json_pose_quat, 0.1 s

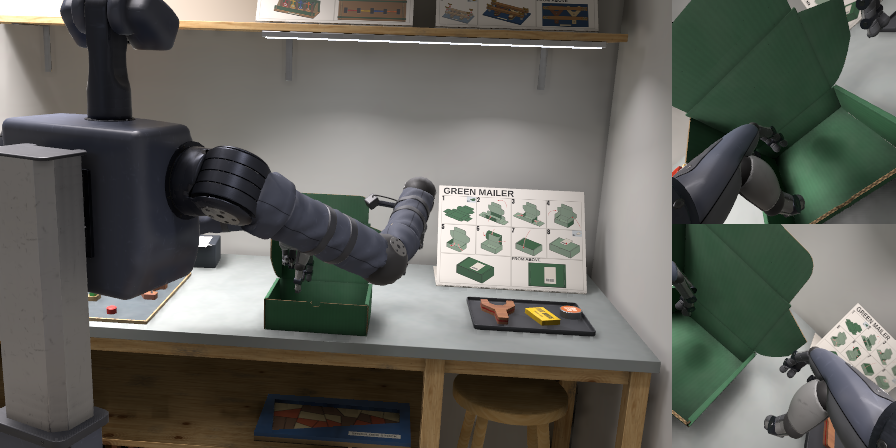R 700 -281 1007, 1 2 -100, 88 47 2, 65, tips 15 7 125, 24 86 125, 6 87 125, -10 40 66, -22 39 60. L 603 -67 953, 0 0 -100, -96 -29 0, 73, tips 15 -3 124, 23 -91 125, 6 -91 125, -10 -41 66, -21 -39 60. Base. Camera -881 -865 1504, 88 42 -23, 44 -90 3
{"right": {"position": [0.700, -0.281, 1.007], "rotation": [0.001, 0.513, 0.858, 0.009], "gripper": 0.065, "thumb": [0.015, 0.007, 0.125], "index": [0.024, 0.086, 0.125], "middle": [0.006, 0.087, 0.125], "ring": [-0.010, 0.040, 0.066], "little": [-0.022, 0.039, 0.060]}, "left": {"position": [0.603, -0.067, 0.953], "rotation": [0.001, 0.804, -0.595, -0.001], "gripper": 0.073, "thumb": [0.015, -0.003, 0.124], "index": [0.023, -0.091, 0.125], "middle": [0.006, -0.091, 0.125], "ring": [-0.010, -0.041, 0.066], "little": [-0.021, -0.039, 0.060]}, "base": [0.000, 0.000, 0.000]}

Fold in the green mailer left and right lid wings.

{"right": {"position": [0.727, -0.289, 1.016], "rotation": [0.008, 0.514, 0.858, 0.013], "gripper": 0.060, "thumb": [0.015, 0.012, 0.125], "index": [0.024, 0.084, 0.125], "middle": [0.006, 0.084, 0.125], "little": [-0.021, 0.039, 0.059]}, "left": {"position": [0.604, -0.067, 0.952], "rotation": [0.000, 0.804, -0.595, -0.001], "gripper": 0.072, "index": [0.024, -0.091, 0.125], "middle": [0.006, -0.090, 0.125], "ring": [-0.010, -0.040, 0.065]}}
